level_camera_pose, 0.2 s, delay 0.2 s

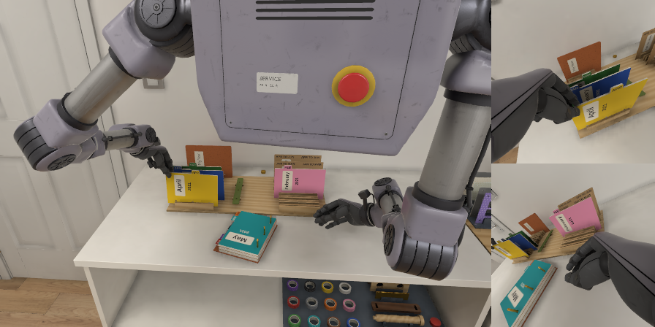R 211 608 804, -88 47 3, 11 15 98, 4, tips 15 37 125, 21 57 125, 5 57 125, -12 57 122, -30 58 110. L -271 542 979, 34 94 -3, -9 0 -100, 0, tips 14 -42 124, 21 -54 125, 5 -53 126, -11 -40 63, -27 -38 56. Base. Camera 690, -1 46 89, 100 2 0
R553652451412547503511515598004t500500500i500500500m500500500r500500500l500500500 L432636495534594497491500400000t500500500i500500500m500500500r500500500l500500500 B500500500

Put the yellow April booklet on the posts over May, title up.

Rm500499500 L434625492542590490500489401000t506465481i499518491m500519489r500499495l500499497
